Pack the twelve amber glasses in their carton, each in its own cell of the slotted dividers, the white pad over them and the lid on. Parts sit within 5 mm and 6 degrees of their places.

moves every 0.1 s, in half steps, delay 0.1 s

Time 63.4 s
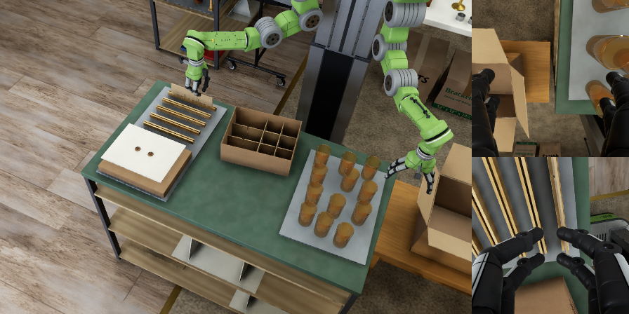C552 R468839608501600500551500586014t519485646i518515647m482515646r482484647e540782632 L664825484500600500409500542126t518574647i518426647m482426647r482574647e659778559

R465508548501480502500
R481504525501490502500
hold
R501498502
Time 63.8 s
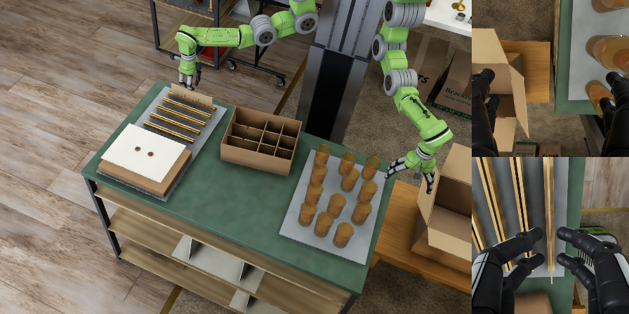C552 R462840615501600500542499591014t519485646i518515647m482515646r482484647e537781633 L664825484500600500409500542126t518574647i518426647m482426647r482574647e659778559

hold
hold
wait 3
R503500501
hold
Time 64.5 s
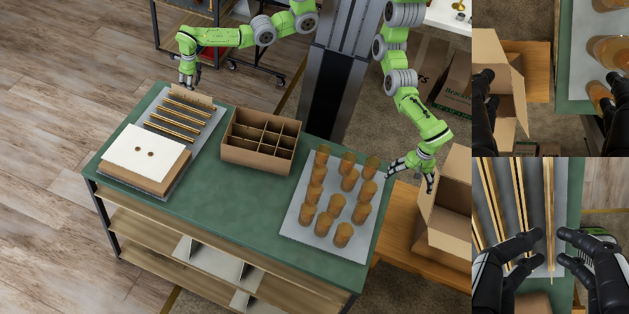C552 R462840615501600501543499590014t519485646i518515647m482515646r482484647e537782633 L664825484500600500409500542126t518574647i518426647m482426647r482574647e659778559

hold
R501498502
R501506502498498501500
R501522502
R502532503
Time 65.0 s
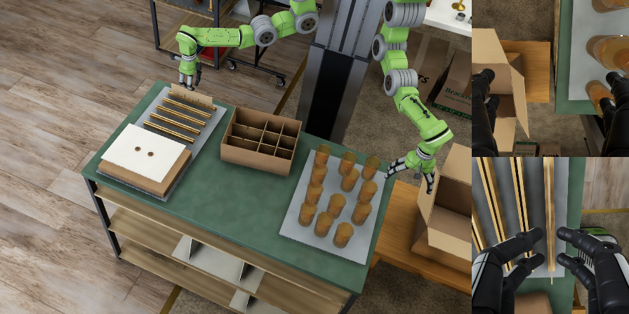C552 R463841615500600500542500591014t519485646i518515647m482515646r482484647e537783634 L664825484500600500409500542126t518574647i518426647m482426647r482574647e659778559

R501532502
R501528502
R501526502
R501520502
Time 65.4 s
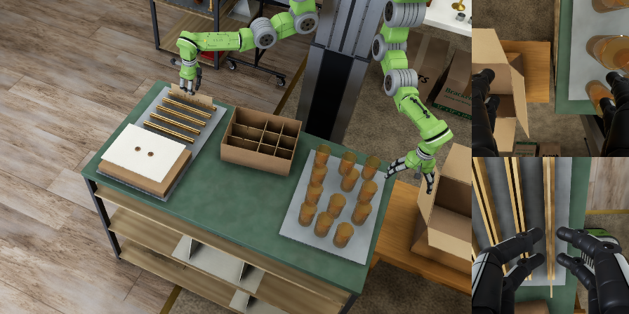C552 R463848615500600500542500591014t519485646i518515647m482515646r482484647e537786634 L664825484500600500409500542126t518574647i518426647m482426647r482574647e659778559

R501508502499500503500
hold
R501498502
hold
